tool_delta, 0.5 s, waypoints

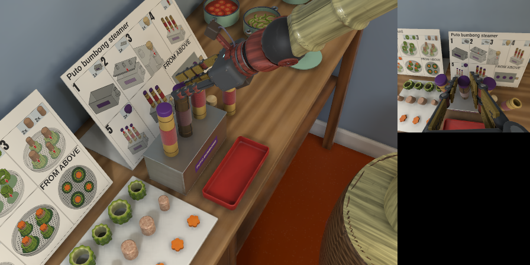R -73 700 718, -70 65 31, 40 0 92, 32. Camera 964, -5 77 64, 100 6 0

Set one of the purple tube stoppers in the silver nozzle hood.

R506505479500500500490
